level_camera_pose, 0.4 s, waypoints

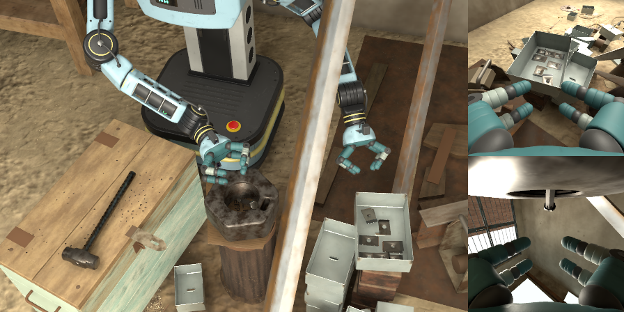R -82 1144 855, 52 4 -85, 85 0 52, 38, tips 19 -27 111, 19 28 112, -19 28 112, -19 -28 112. L 259 1268 934, 15 56 -81, -98 -1 -18, 37, tips 19 27 111, 19 -27 111, -19 -27 111, -19 27 111. Camera 1647, -6 78 63, 100 8 0
R479786464552504415585500552038t500500500i500500500m500500500r500500500 L565817484515556419402499482037t500500500i500500500m500500500r500500500

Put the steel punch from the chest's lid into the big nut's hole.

R475773470552504415585500552038i500500499m500501500 Lt500501500r500499500
